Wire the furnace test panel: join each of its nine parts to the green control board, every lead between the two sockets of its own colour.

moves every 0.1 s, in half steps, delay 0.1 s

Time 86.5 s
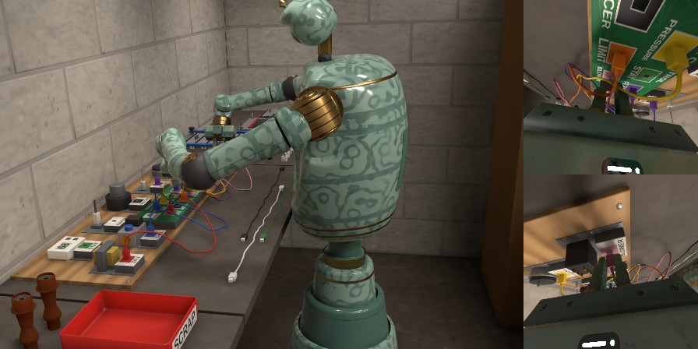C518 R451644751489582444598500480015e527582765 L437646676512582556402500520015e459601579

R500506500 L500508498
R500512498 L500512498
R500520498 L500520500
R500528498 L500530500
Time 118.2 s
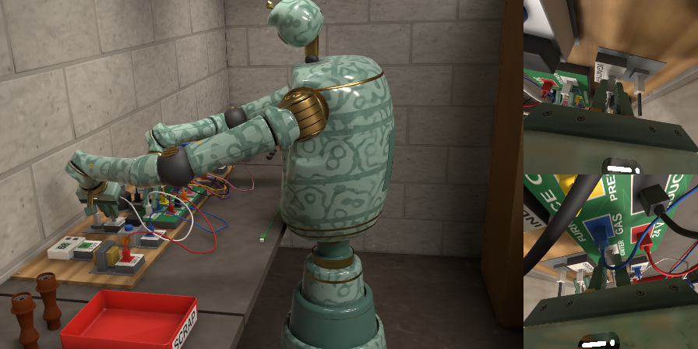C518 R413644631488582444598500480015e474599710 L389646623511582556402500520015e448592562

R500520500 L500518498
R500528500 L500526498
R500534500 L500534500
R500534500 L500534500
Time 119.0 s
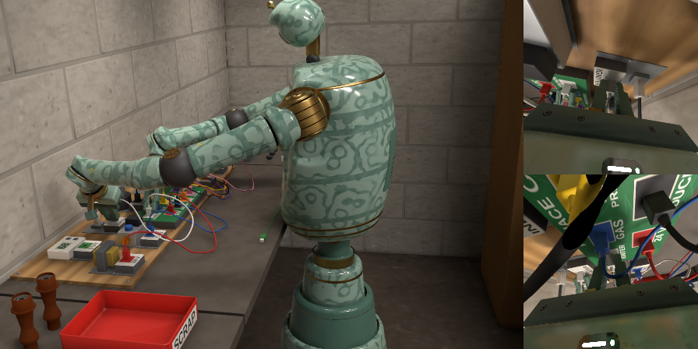C518 R413646631488581443598500480015e474600710 L389648623512582557402500520015e448593562

hold
hold
hold
hold
R500498500500500500510 L500496500500500500510
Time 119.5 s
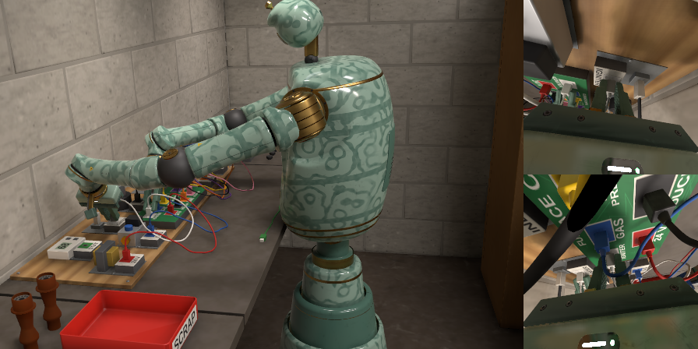C518 R413646631489582444598500480015e474600710 L389648623512582556402500520015e448593562

R500500500500500500508 L500500498500500500508
hold
R502498502 L502502498
R504478509 L501484494
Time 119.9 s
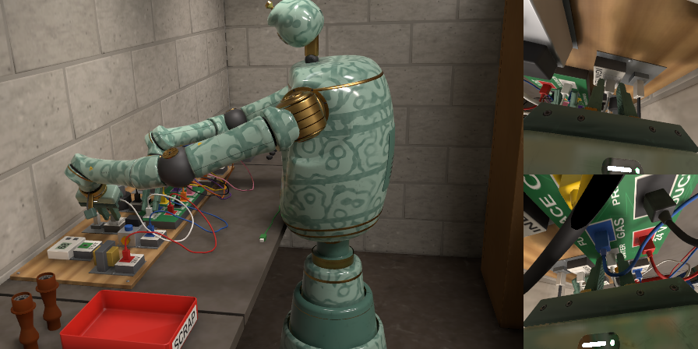C518 R413646631489582444598500480023e474600710 L389648622512582556402501520023e448593563

R506454521 L500464488
R513424536 L502438477
R520406551504500499500 L504420471498500500500e498458458
R533424563518500496500 L515422473486500503500
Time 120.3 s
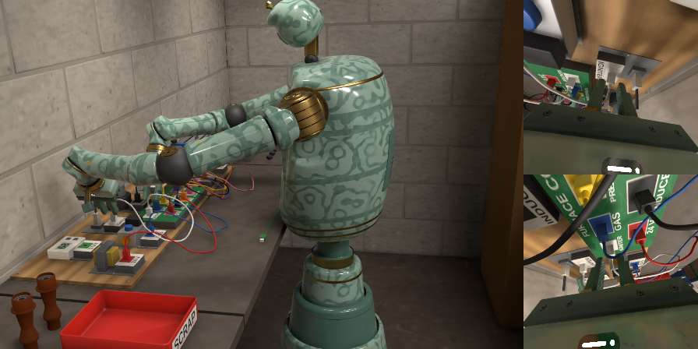C518 R415633637488582444598500480023e474593719 L389638619512582555402500520023e448587556

R546456568531498492500 L530436478473500506500
R561480580541498490500e505434546 L546456487463500507500
R573494591545498489500e512436551 L560476492459498508500
R582498602543500489500 L571490498461498508500
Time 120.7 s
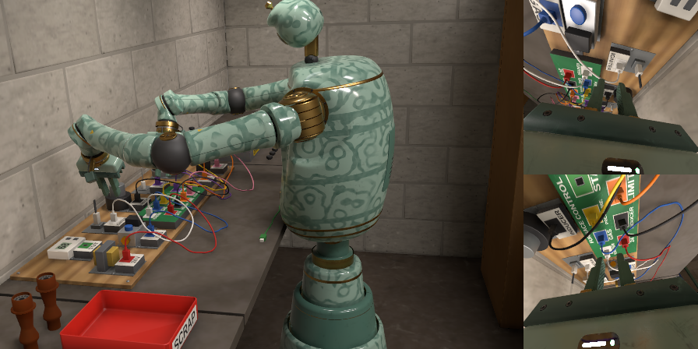C518 R425625654492594466598501480023e476579731 L396626615507593536402500520023e448577548

R586500605539500490500 L576498501462500506500
R587500607536500489500 L578500503466502505500
R587500609536500489500 L580500504468500504500
R586500605535498491500 L582500504468500504500
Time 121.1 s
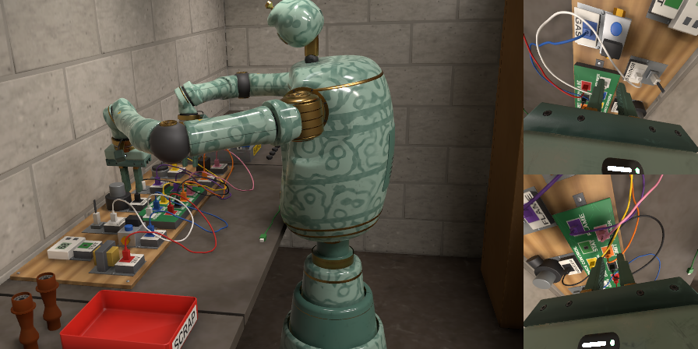C518 R441625674497600491598501480023e481572741 L411625614502599512402500520023e448573547

R586498605535498491500 L584500503468500504500
R587498607535500489500 L584500503469500506500
R581500608536500489500 L584500503468500504500
R562500618537500491500 L589500505466500505500
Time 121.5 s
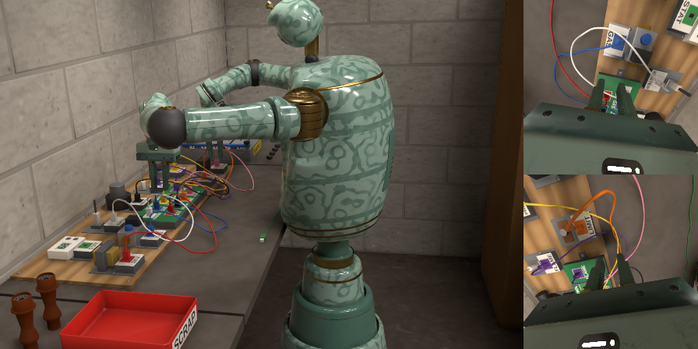C518 R461625700503598520598501481023e495562755 L431625615497599486402500519023e446562554

R540500627539500490500 L591500504464500505500
R529500633541500490500 L595500505462500506500
R527498635543500489500 L599500505460500506500
R530498629545500489500 L601500504458500506500
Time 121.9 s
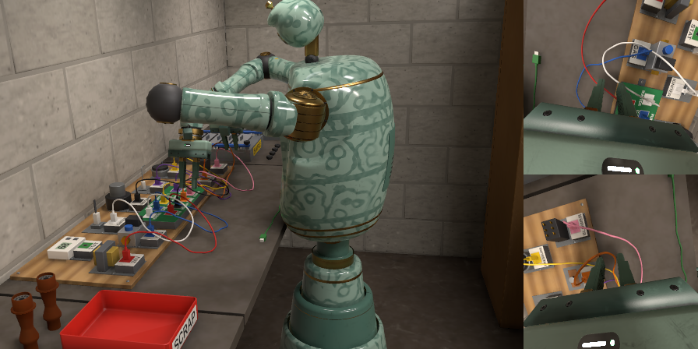C518 R469625724508590543598501481023e503559761 L448625616493593463402500520023e445553567

R533500616549500488500e523500514 L595500503457498509500
R537506593549500490500e505502503 L580508502457498509500
R539512572543500491500e491496494 L564516502460500506500
R532510549527502495500 L540510504476500503500
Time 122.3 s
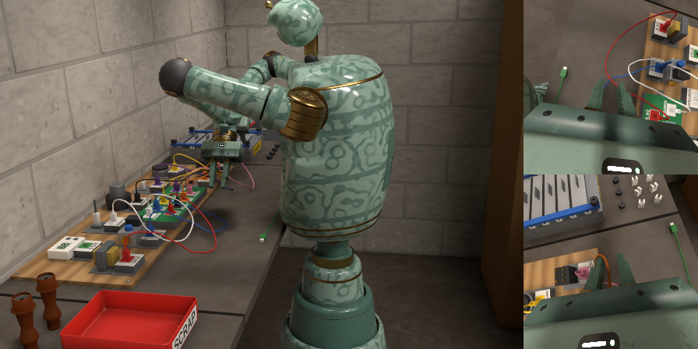C518 R474626748513568572599500483025e506559763 L469626615487573433402500519023e451545602

L518500507
hold
hold
hold
